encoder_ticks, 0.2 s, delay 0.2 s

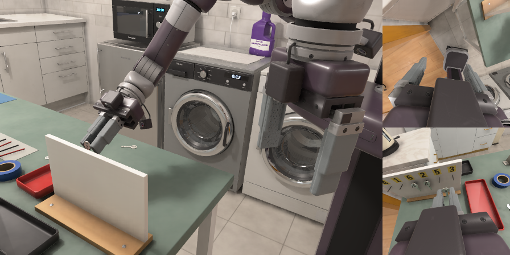R joints 3 51 18 80 -65 -41 34, 661 -93 115, 66 55 -51, 64 -77 -1, 17. L joints 8 15 13 98 0 54 -8, 443 239 241, 0 0 -100, 0 -100 0, 94. Torso joints 715. Base. Camera 676 482 418, -34 -84 -42, -94 35 6
2087,2624,2255,2960,1307,1586,2432,17,2134,2213,2198,3165,2049,2663,1961,94,715,0,0,2048

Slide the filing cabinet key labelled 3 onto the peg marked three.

2090,2693,2207,2883,1249,1607,2508,12,2134,2213,2198,3165,2048,2663,1962,94,715,0,0,2048
